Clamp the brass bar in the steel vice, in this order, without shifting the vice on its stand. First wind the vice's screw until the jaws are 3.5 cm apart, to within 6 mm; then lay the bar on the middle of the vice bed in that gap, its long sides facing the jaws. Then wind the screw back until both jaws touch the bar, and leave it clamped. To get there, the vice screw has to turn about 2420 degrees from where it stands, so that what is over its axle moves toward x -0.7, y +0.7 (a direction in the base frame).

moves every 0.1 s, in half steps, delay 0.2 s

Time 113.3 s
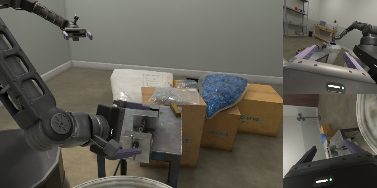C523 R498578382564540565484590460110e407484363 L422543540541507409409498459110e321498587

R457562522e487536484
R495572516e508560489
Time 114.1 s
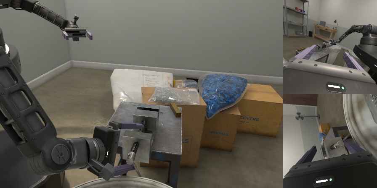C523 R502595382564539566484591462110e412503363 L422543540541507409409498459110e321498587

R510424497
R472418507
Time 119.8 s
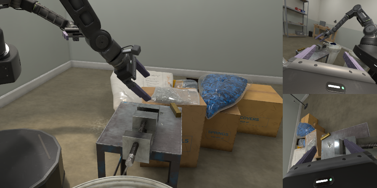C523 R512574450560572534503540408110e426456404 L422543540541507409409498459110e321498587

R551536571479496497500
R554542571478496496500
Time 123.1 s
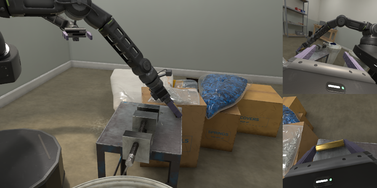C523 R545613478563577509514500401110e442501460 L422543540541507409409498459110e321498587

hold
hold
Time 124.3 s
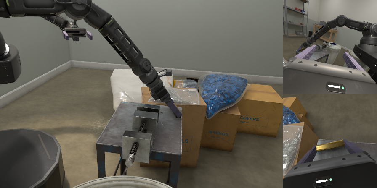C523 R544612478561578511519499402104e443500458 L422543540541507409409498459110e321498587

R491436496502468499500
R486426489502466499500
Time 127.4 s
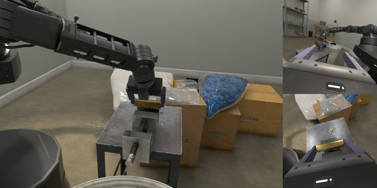C523 R509588442513578561598499480104e425506372 L422543540541507409409498459110e321498587

R496528497503502501500
R499536498
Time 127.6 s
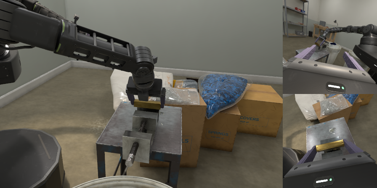C523 R508590441513578562598499480104e424508372 L422543540541507409409498459110e321498587

R497540499500500500500
R497536499
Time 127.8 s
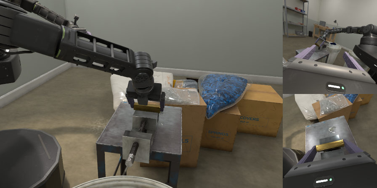C523 R508594441513577562598500479104e425511373 L422543540541507409409498459110e321498587

R498528501
R498520501
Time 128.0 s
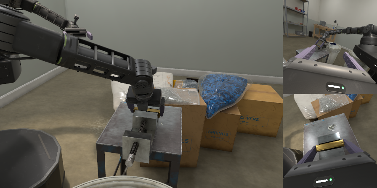C523 R508600441513577562598500479104e425514374 L422543540541507409409498459110e321498587

R497514499
R499508498
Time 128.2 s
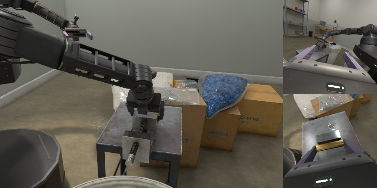C523 R508602441513577562598500479104e425516374 L422543540541507409409498459110e321498587

hold
hold
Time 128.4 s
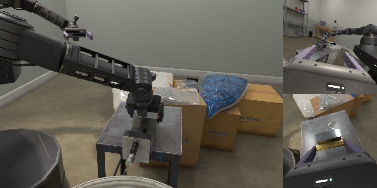C523 R508603441513577562598500479104e426517374 L422543540541507409409498459110e321498587

R498500501500500500510
hold
hold
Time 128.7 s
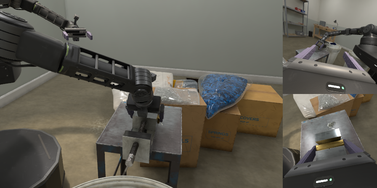C523 R508603441513577562598500479104e426517375 L422543540541507409409498459110e321498587

hold
R499496498
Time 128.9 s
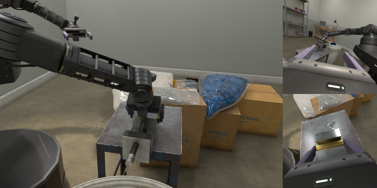C523 R508603441513577562598500479110e426517375 L422543540541507409409498459110e321498587

R497480490
R494462483
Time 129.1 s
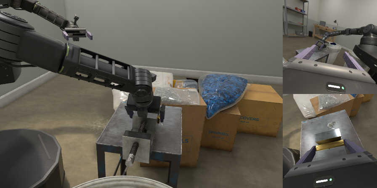C523 R508603441513577562598500479110e426517375 L422543540541507409409498459110e321498587

R492440475e486458480
R492426471e486450480
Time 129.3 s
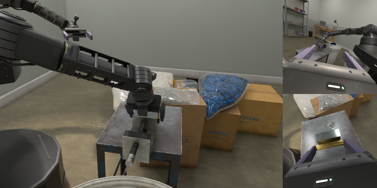C523 R508598439513577562598500479110e424514373 L422543540541507409409498459110e321498587

R493434472504506504500
R495450476509514509500
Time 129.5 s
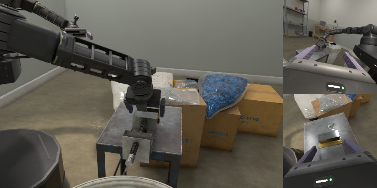C523 R507592436513577562598500479110e423509371 L422543540541507409409498459110e321498587

R494456474513518513500
R493458468517522516500
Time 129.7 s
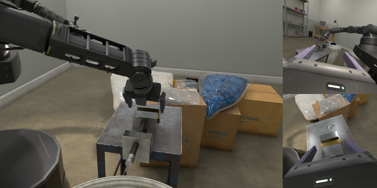C523 R507586434514576564596504474110e420506369 L422543540541507409409498459110e321498587

R495460462518524518500
R495464460518524518500e473508482
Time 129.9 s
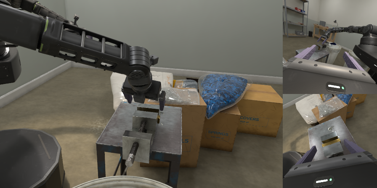C523 R506581430515573567593512466110e418505366 L422543540541507409409498459110e321498587

R495468458518524518500e470518481
R492472457518524518500e473524482
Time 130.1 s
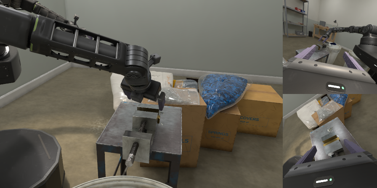C523 R506577424517568571587523457110e415505364 L422543540541507409409498459110e321498587

R494472456518524518500e470524484
R495474454518524518500e470518486
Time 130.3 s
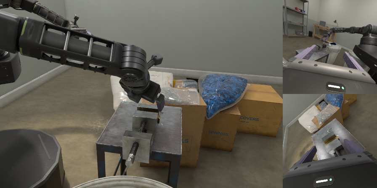C523 R505575421518566573583530453110e411508362 L422543540541507409409498459110e321498587

R494478452518524518500e471518488
R495480451518524518500e472524489
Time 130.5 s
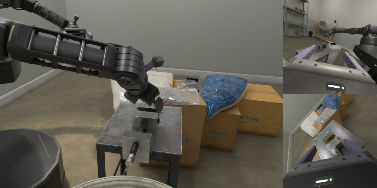C523 R504571414522561576574541446110e408510361 L422543540541507409409498459110e321498587

R495482451517524516500
R495484451517524516500
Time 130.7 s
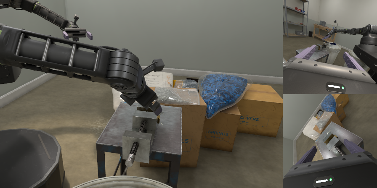C523 R504569409525558578565549443110e405512359 L422543540541507409409498459110e321498587

R495484449518524518500
R496488448518524518500
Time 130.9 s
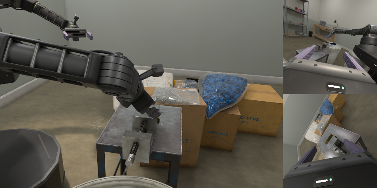C523 R504568403529554579556557440110e402513358 L422543540541507409409498459110e321498587

R497490450517524516500e486512494
R496492448515524517500e484518495
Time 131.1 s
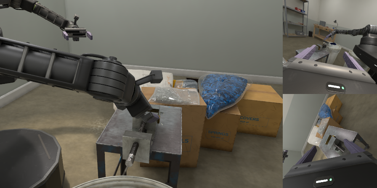C523 R504567397533551580547565440110e401514357 L422543540541507409409498459110e321498587

R495496446516524519500e483520497
R495500446518524518500e486516498
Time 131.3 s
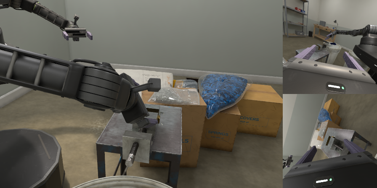C523 R503566391536548580536571440110e399515357 L422543540541507409409498459110e321498587

R498506447517524516500
R500512451517524516500
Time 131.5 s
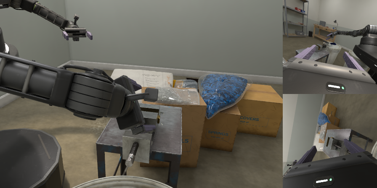C523 R503566387540546579528576442110e397517357 L422543540541507409409498459110e321498587

R502520454518524518500e494530505
R504528460516524519500e493534508
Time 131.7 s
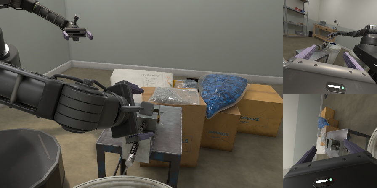C523 R503569380545543578515583446110e396519357 L422543540541507409409498459110e321498587

R506534472515524517500e492532506
R506534486515524517500e489536505
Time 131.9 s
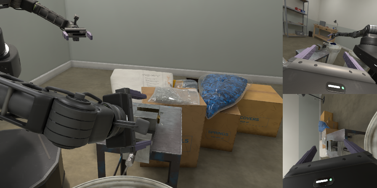C523 R504571376548542577506586449110e396523357 L422543540541507409409498459110e321498587

R504528496513520513500
R504520500509514509500
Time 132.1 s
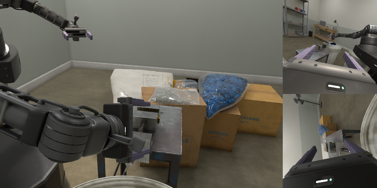C523 R505576375553540575494590456110e395527358 L422543540541507409409498459110e321498587

R501510502504508504500e492514502
R500504500e493512504
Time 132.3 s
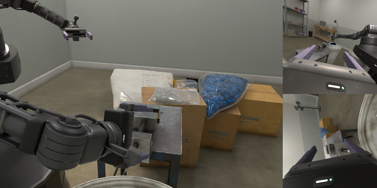C523 R505578375555540574490590458110e394529358 L422543540541507409409498459110e321498587

Re499508503
R498498501500500500500
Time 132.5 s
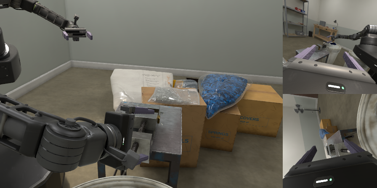C523 R505579375556539573489591459110e393530359 L422543540541507409409498459110e321498587

hold
hold
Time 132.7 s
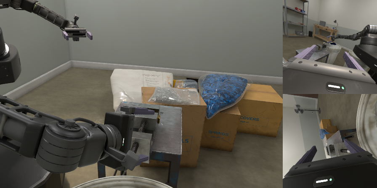C523 R505579375556539573489591459110e393531359 L422543540541507409409498459110e321498587

R505532511
R510566520
R495572521
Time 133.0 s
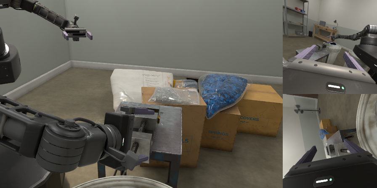C523 R506581375556540573489591459110e394532360 L422543540541507409409498459110e321498587

R471556514
R440532514
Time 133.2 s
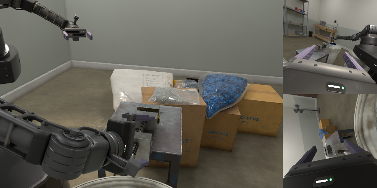C523 R506590378556539573489591459110e395536362 L422543540541507409409498459110e321498587

R418508519
R420476523
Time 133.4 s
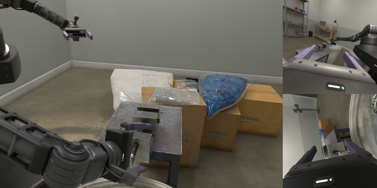C523 R502594379556539573489591459110e389538361 L422543540541507409409498459110e321498587

R436452528502498499500
R471434526
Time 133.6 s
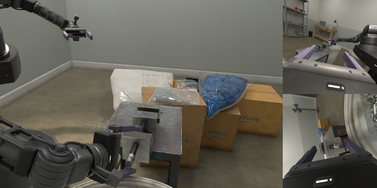C523 R493594381556540573489591459110e378538359 L422543540541507409409498459110e321498587

R507426519
R542436499
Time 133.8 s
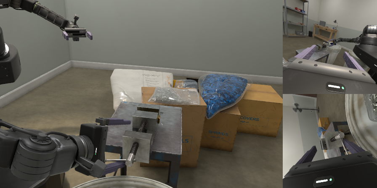C523 R487588383556539573490591459110e372535357 L422543540541507409409498459110e321498587

R563458482
R571488471
